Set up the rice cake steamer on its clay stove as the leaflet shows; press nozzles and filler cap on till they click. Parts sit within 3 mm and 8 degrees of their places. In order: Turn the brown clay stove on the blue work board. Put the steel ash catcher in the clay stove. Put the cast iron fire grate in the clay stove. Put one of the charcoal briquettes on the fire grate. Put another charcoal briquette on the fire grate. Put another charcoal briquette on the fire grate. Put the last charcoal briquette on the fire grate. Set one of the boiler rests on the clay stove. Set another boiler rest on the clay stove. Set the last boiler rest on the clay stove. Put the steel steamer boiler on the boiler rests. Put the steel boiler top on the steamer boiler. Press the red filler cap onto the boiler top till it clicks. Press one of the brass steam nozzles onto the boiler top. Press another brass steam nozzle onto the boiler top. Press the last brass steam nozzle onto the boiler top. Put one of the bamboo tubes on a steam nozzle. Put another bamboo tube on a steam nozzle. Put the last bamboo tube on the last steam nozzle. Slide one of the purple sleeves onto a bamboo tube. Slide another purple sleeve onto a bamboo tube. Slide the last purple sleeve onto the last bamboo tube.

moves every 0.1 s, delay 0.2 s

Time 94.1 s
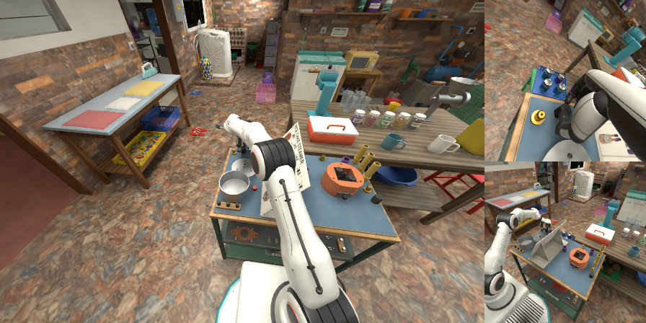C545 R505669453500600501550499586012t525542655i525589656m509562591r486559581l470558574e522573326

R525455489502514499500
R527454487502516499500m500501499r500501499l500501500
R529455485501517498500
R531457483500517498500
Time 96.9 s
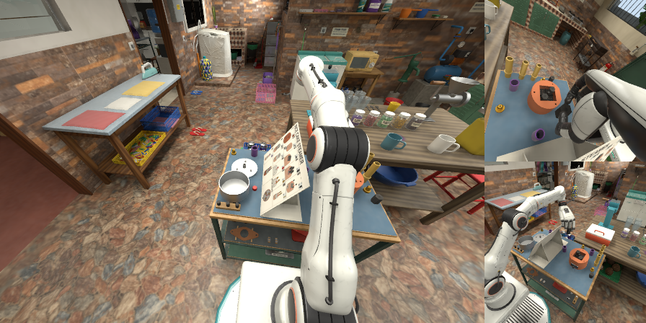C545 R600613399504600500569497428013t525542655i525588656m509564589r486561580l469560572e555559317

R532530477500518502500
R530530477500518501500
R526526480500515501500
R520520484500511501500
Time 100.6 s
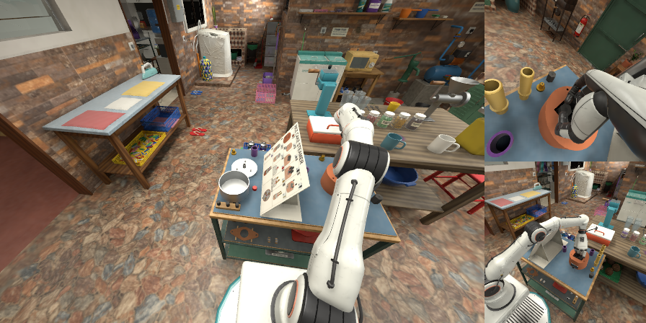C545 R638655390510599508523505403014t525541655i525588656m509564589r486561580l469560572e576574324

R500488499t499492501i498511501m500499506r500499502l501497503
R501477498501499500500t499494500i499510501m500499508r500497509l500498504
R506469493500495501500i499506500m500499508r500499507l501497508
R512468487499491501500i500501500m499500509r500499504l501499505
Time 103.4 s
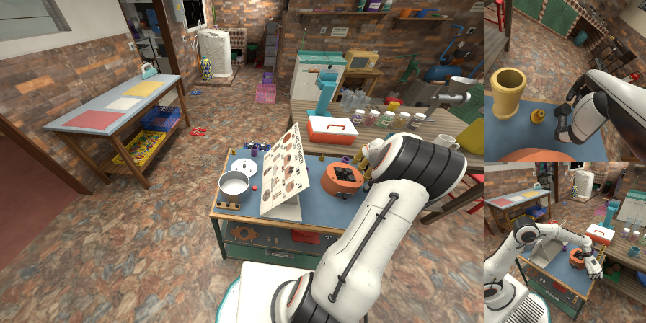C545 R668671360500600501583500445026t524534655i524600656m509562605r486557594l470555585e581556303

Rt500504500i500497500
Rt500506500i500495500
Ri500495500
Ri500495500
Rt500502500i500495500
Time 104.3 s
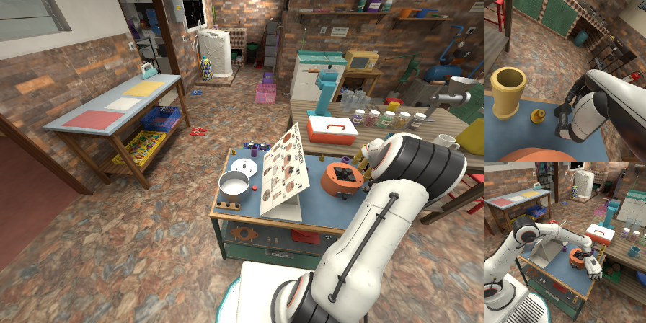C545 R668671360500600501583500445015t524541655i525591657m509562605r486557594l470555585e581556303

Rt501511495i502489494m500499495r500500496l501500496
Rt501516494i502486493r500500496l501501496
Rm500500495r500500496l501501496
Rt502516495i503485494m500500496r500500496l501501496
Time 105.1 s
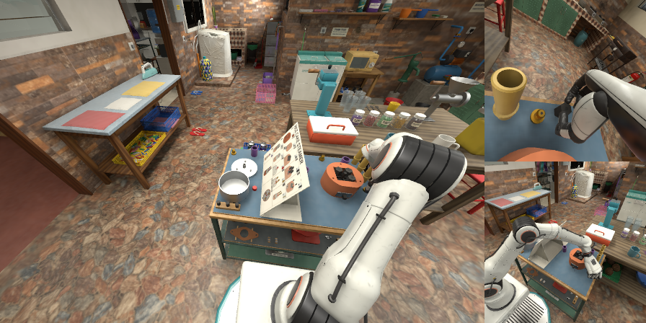C545 R668671360500600501583501445012t525542654i526588656m509562595r486557585l470557577e581556303

R499478499500498500500m500501496r499501497l500501497
R496472500500492500500
R493474500500486500500t501516493m500502498r499502498l500501498
R491479500500483500500
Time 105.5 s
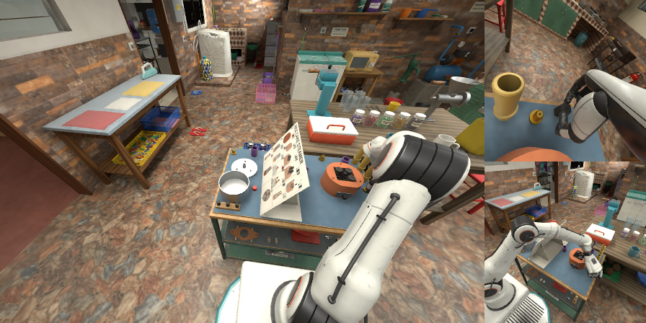C545 R668664360500600501586501449012t525542655i526588656m509563590r486558581l469559573e579553300

R491484500500482500500
R491487500500481500500r500502499
R491488499500482500500
R491489499501482500500
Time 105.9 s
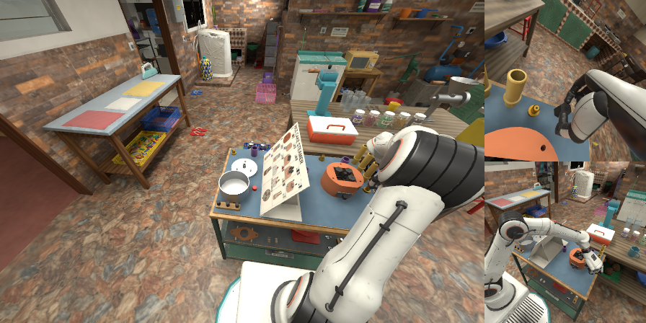C545 R665657361500600501596500471013t525542655i526588656m509564589r486560580l469559572e573546292

R491490500501482500500
R491491500501483500500
R491490500501483500500
R491491499500482500500
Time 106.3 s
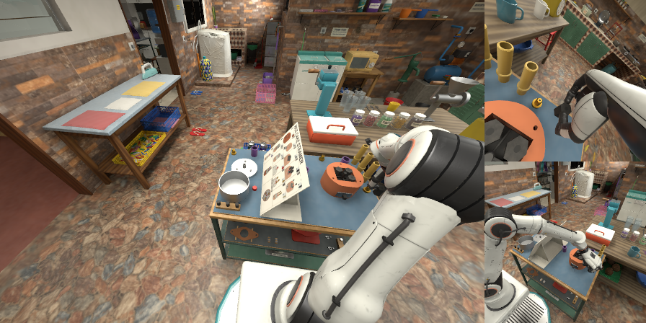C545 R661653361500600500600500499013t525542655i526588656m509564589r486561579l469559572e568541285

R491491499500482500500
R491492499501482501500
R491492500501482501500
R492492500501482501500
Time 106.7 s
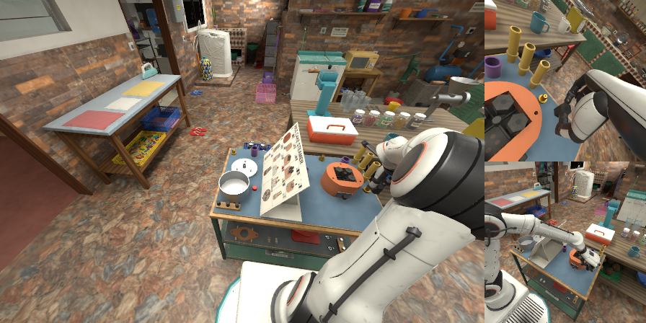C545 R657650361500600500597500526013t525542655i526588656m509564589r486561579l469559572e565538278

R492492499500482501500
R492492499501482500500
R491492500501483500500
R491492500500483501500
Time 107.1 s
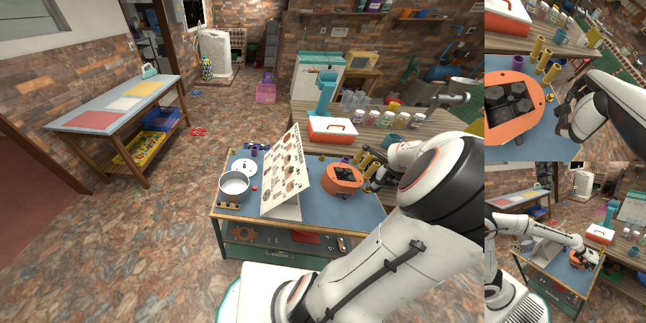C545 R653646361500600500584500555013t525542655i526588656m509564589r486561579l469559572e562536274

R492493500500482501500
R492493500501482501500
R491493500501482501500
R491492500501482501500
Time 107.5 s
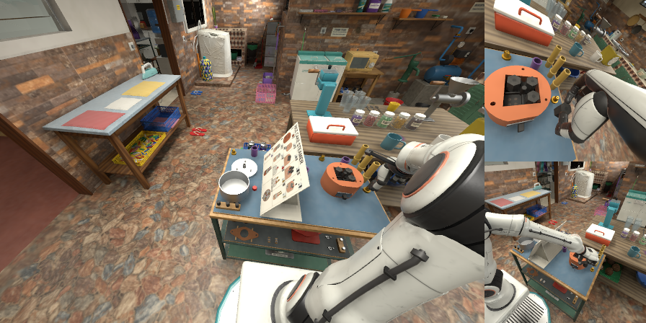C545 R650644362501600499568500573013t525542655i526588656m509564589r486561579l469559572e561535271

R491492500500482502500
R491492500500482502500
R491493501501482502500
R490493501501482502500
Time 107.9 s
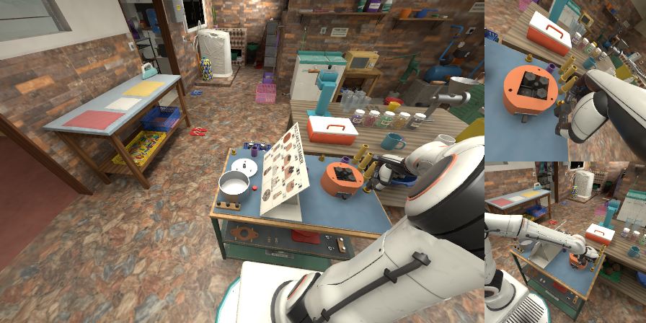C545 R646641362501600499546500589013t525542655i526588656m509564589r486561579l469559572e562535270

R491493500501482501500
R491493500500482501500
R490495501500481502500
R491496501500482502500
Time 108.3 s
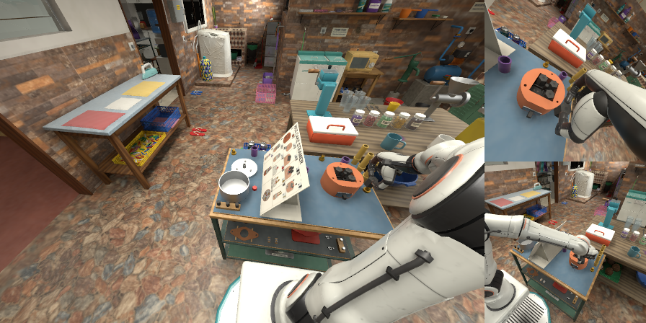C545 R643638362501600500520499598013t525542655i526588656m509564589r486561579l469559572e564536271

R491496500500482502500
R491498500500482502500
R491500500500482501500
R491503500500482501500
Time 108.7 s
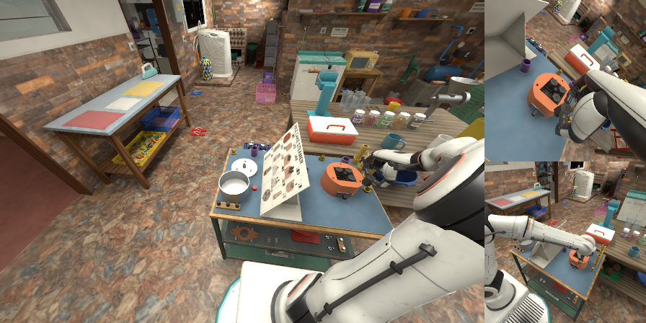C545 R639636363501600501488499599013t525542655i526588656m509564589r486561579l469559572e568537273

R491507500499483502500
R493512501499487502500
R495516500500492501500
R497510500500496501500
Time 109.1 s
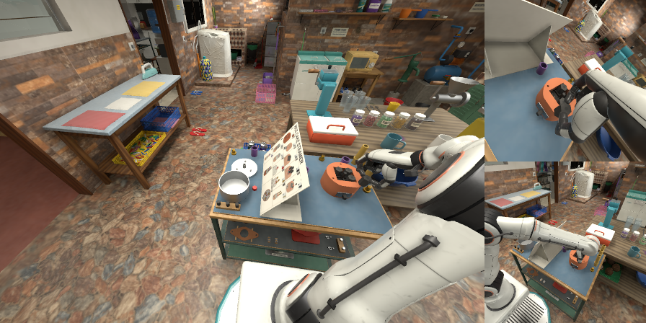C545 R636638363501600500467500594013t525542655i526588656m509564589r486561579l469559572e573540277

hold
R499499499
hold
R498499501
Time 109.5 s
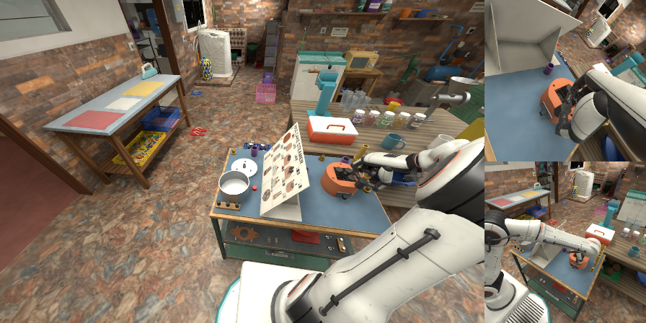C545 R635642363500600500462500592013t525542655i526588656m509564589r486561579l469559572e574541278

R495499508500501500500
R490499516499502500500
R486499524
R483499528499501500500
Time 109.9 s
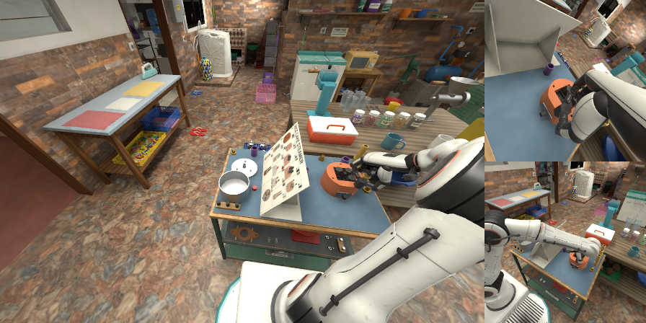C545 R633642365499600500463500593013t525542655i526588656m509564589r486561579l469559572e574541279

R483500528499502500500
R485502526499502499500
R489509517
R495516507
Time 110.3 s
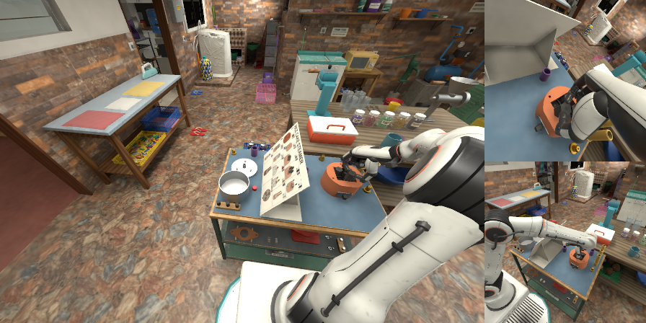C545 R627643377499600497465502594013t525542655i526588656m509564589r486561579l469559572e573542284

R498519501
R499520499
R499518498
R500515498
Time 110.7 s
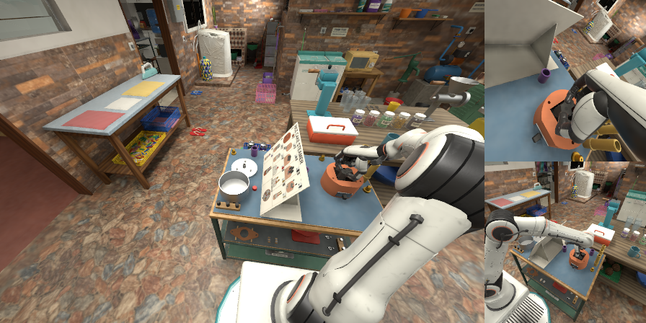C545 R625650381499600497465503594013t525542655i526588656m509564589r486561579l469559572e575544287

R500508499t503516493
hold
hold
R499499499
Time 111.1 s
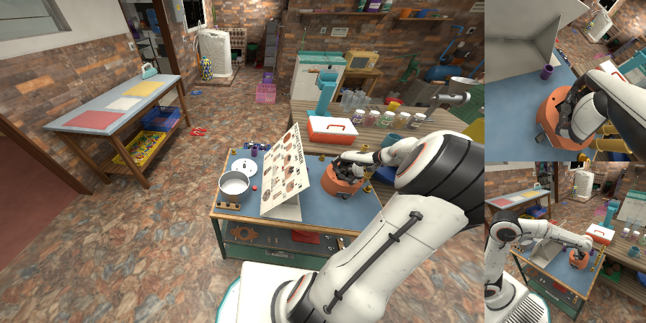C545 R625655380499600497465503594013t525542654i526588656m509564589r486561579l469559572e576545288

Rt501512495i501489495
Rt500504499i500496499
R499500499t500499500i500501500
Rt500499500
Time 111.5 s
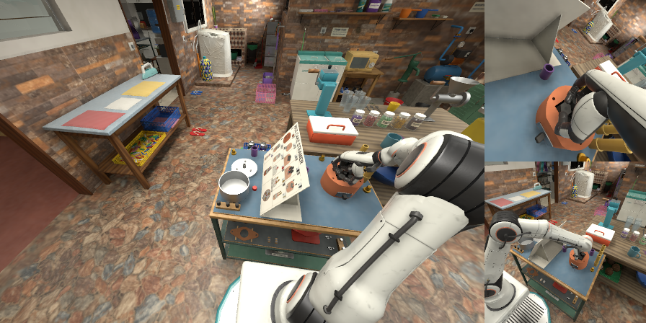C545 R625655380500600497465503594013t526542655i525588656m509564589r486561579l469559572e576545287

Rt500498500i500502500
Rt500497500i500502500
R500498499t500496500i500503500
R500491499i500503500
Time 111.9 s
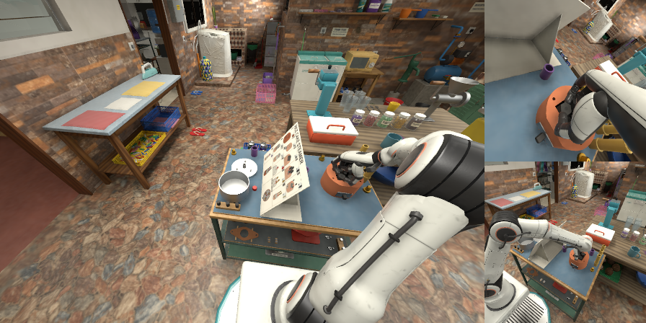C545 R625656380500600497465503594016t525540655i525591657m509564589r486561579l469559572e576545287

R500484499t500499500
R500476499t499501500m500498507r500498506l501498505
R500471499i499501500m500499508r500498505l500498505
R500471500m500500508r501497509l500497508
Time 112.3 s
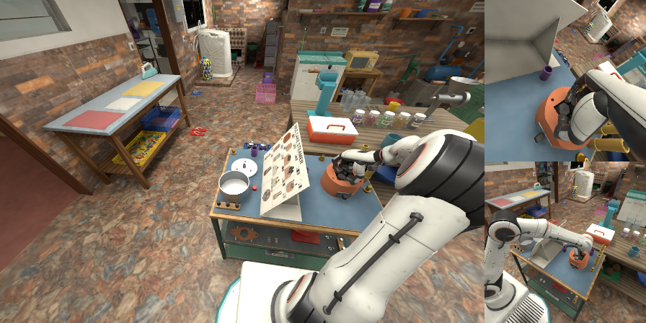C545 R625651380500600497465503594021t525537655i525594657m509564589r486561580l469559572e574543286

R500476500m500500508r500500505l500499505
R499486500m500499507r499501505l500500504
Rm500499505r499500503l501500502
Rr500498504l501500502
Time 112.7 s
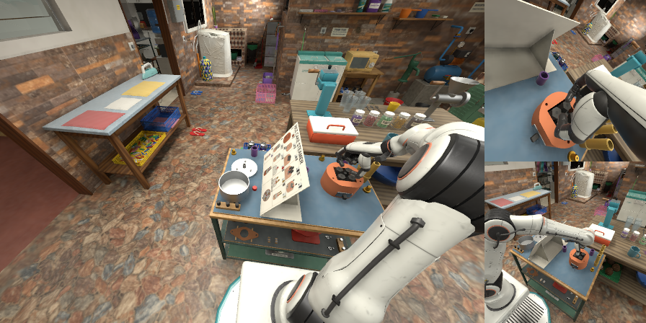C545 R625640380500600497465502594019t525538655i524595657m509562601r486558589l469556581e572542284

Rr500499502l501500502
Rr500500501
Rt500497505i499506507m499500506
Rt500483517i501522519m498504529
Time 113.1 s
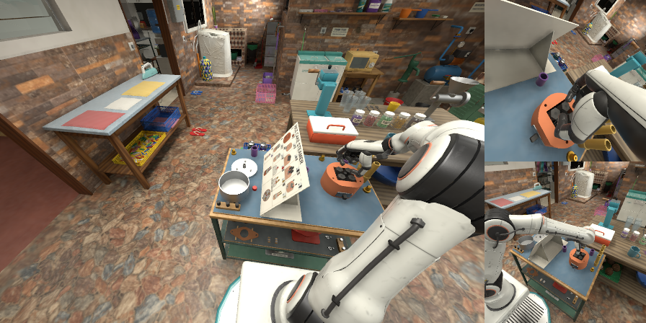C545 R625640380500600497465503594019t525538655i524595657m509562605r486558593l470556584e572542284

Rt499464521i503540520m498533559l500499501
Rt498455514i506542510m500567561r500500501
Rt499468503i507526500m501578537
Rt498485498i507510498m502545512l501500500
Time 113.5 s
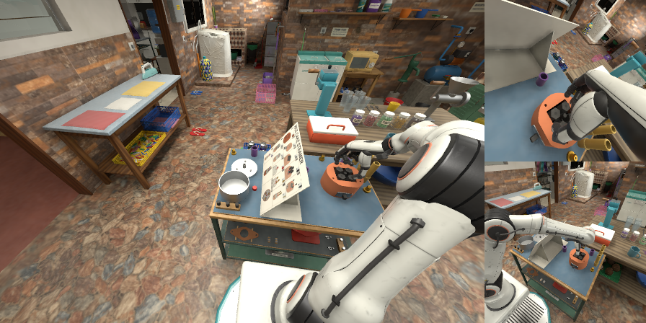C545 R625640380500600497465503594112t523494677i528644678m507612675r486558594l469555585e572542284

Rt498494498m501523500
hold
hold
Rt500499500
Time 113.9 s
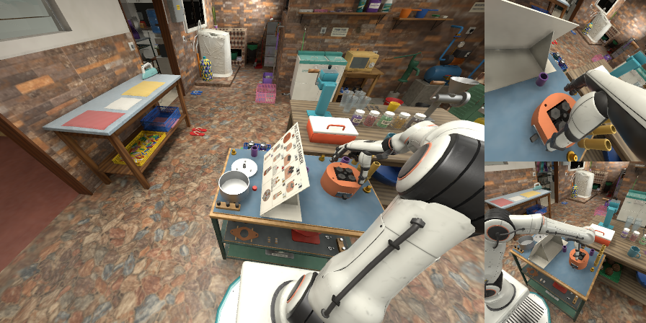C545 R625640380500600497465503594136t521485675i533645678m509647678r486558594l470555585e572542284

Rm500501500
R498497498500502500500t500511502i500498500m500496500
R491491498499505500500t500517502i500493500m500490500
R483483498499508500500t500516501i500492499m500488500
R476474497498513499500t500511500m500488500
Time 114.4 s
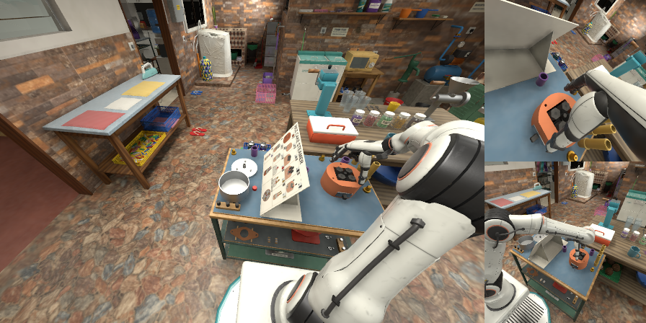C545 R624639380499600497467503595131t521491676i533640680m509646678r486558594l470555585e570541283

R470469495497516499500t500511500i500493499m500488500
R467466495497518499500t500513500i500489500m500488500
R468468496498518499500t500512500i500488500m500488500
R468470496498517499500t500510500i501488500m500488500
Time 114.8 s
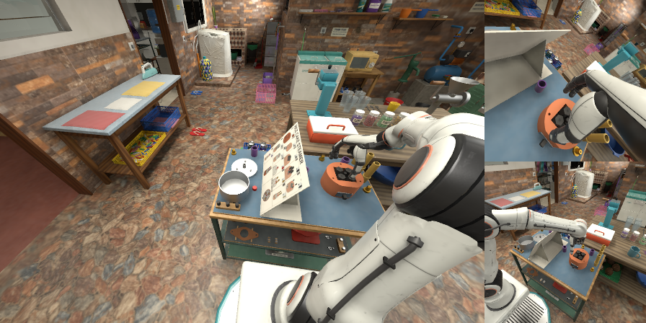C545 R613628379499600493488507599100t521509677i533631678m509629678r486558594l470555585e557535272

R467472495498518500500t500509500i501488500m500488500
R466474495499518500500t500508500i500488500m500488500
R467477495500518500500t500508500i500488500m500488500
R467480495500518500500t500509500i500488500m500488500
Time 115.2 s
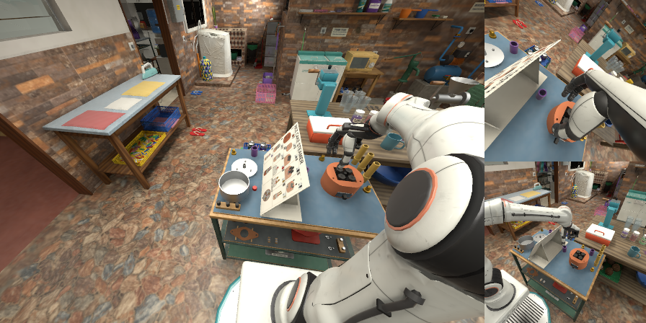C545 R597615376497600491519509598067t521523677i534612678m509611678r486558594l470555585e547532260

R467482495500518500500t500509500i500488500m500489500
R466482495500518500500t500508500i500494500m500495500
R466484495499517500500t500503500i500496500m500497500
R466487495499517500500t500500499
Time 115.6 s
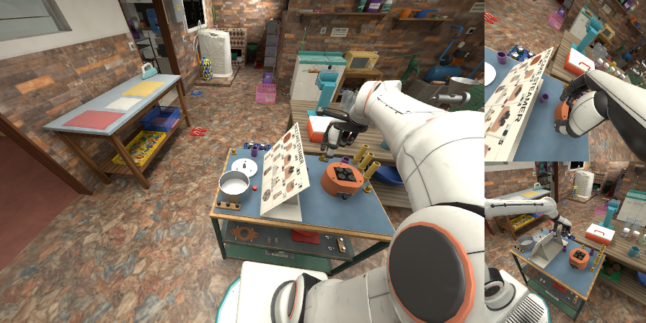C545 R584607375495600493543508590044t521533677i534598678m509598678r486558594l470555585e542533249

R466490495500518500500t500504499i499496499m500496499r500500498l500500499
R466493494500518500500t500501500i500499500m501500500r500499500l501500500
R466495494500518499500t500504500i500498500m500499500r500500499l500500499
R466499494500518499500t500499500i500502500m500501500l501500500
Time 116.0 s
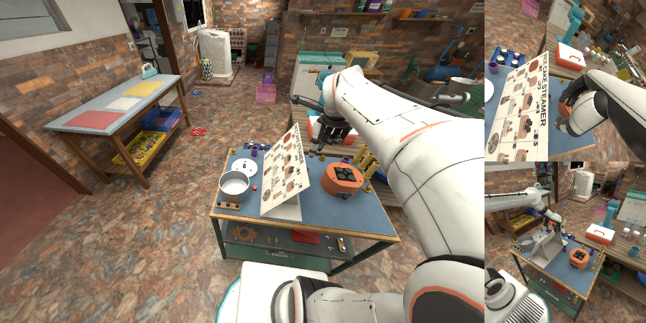C545 R568602372495600496568507573037t521537676i533595678m509595677r486557593l470555584e543533244

R465503494500518499500i500501500r500500501l500500501
R465507494499518499500t500499500r500500501
R465510494499518499500
R465512494499518499500
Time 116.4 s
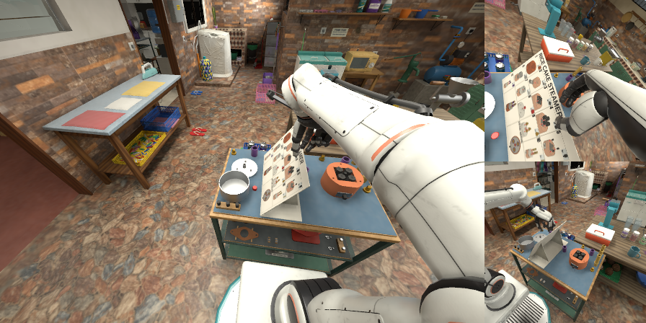C545 R555602370497600499584503554038t521537676i534596678m509596677r486557594l470555584e546533247

R466514493499517499500
R466516493499518500500
R466517493498518500500
R466519493498518500500
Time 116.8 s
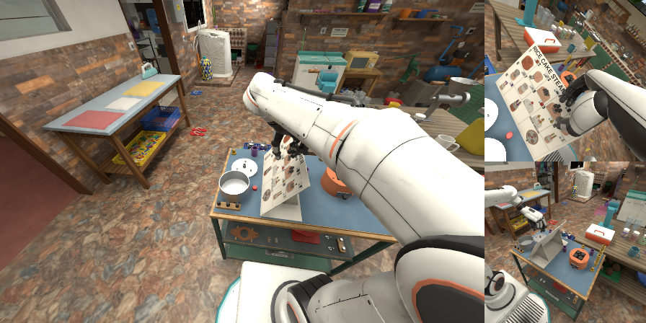C545 R540607367500600502596500529038t521537676i534596678m509596677r486557594l470555585e544532256

R466520493498518500500
R466521493498518501500
R466522493499518501500
R467522493499518500500
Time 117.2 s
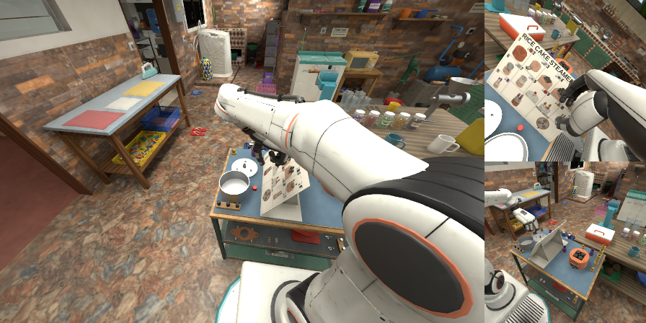C545 R525614364502600501600498501038t521537676i534596678m509596677r486557594l470555585e537534269

R467523492498519501500
R467523492498519501500
R468523492499518501500
R468523493499518501500
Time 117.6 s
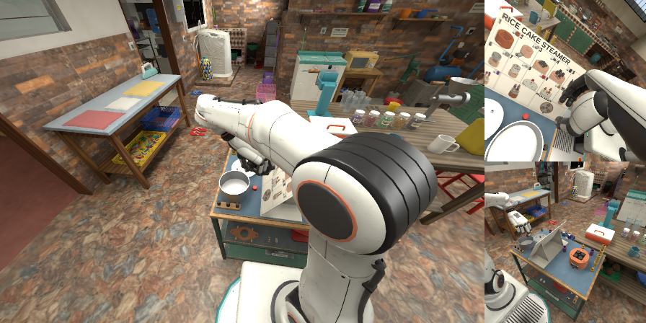C545 R510624362503600501596497473038t521537676i534596678m509596677r486557594l470555585e528538281

R468524493499518502500
R469524493499518502500
R470524493499519501500
R470524493499519501500
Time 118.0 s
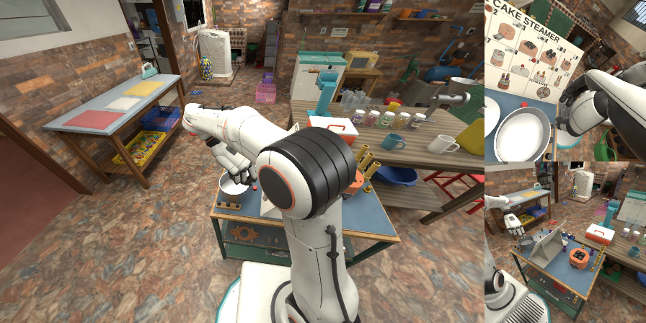C545 R496634359504600500586497448038t521537676i534596678m509596677r486557594l470555585e519544291

R471525494499518502500
R473525495499518502500
R475526496499518502500
R477526497499518502500
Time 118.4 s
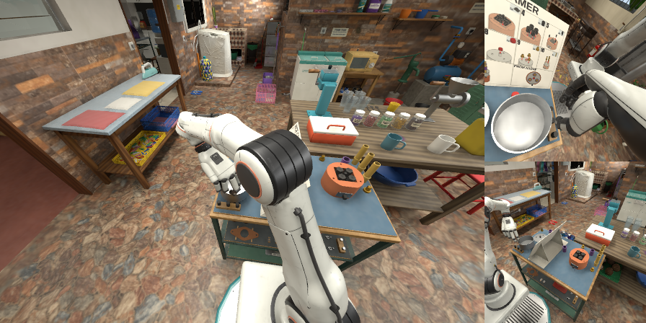C545 R483644357505600499568496427038t521537676i534596678m509596677r486557594l470555585e512551300

R481524498498517502500
R487518499499513502500
R491512499499509502500
R495506499
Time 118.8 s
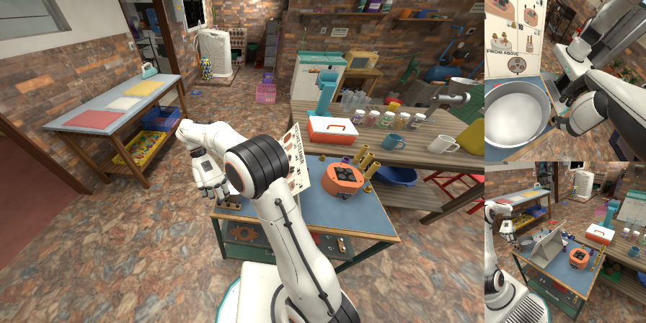C545 R474655355506600496547494412038t521537676i534596678m509596677r486557594l470555585e508558306

hold
R501499499500500502500
R501499499
R501503499t500503500i500496500m500497500
